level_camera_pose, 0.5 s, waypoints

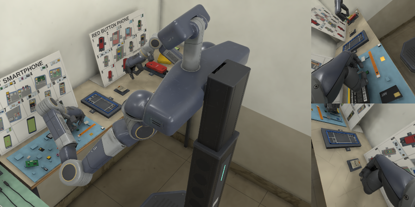R -82 1001 1404, 0 100 0, -100 0 -3, 0, tips 21 45 81, 17 48 124, 6 44 74, -10 40 66, -22 39 60. L -321 1056 1076, 2 100 4, -51 5 -86, 4, tips 17 -33 106, 18 -61 107, 6 -43 75, -10 -40 66, -22 -39 60. Base. Camera 1078, 2 64 77, 100 -4 0
R479750601500600500400500497000t500500500i500500500m500500500r500500500l500500500 L420764519502600504449505414004t500500500i500500500m500500500r500500500l500500500 B500500500

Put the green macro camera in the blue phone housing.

Ri500500501 L421769518503600505447505415005l501500501
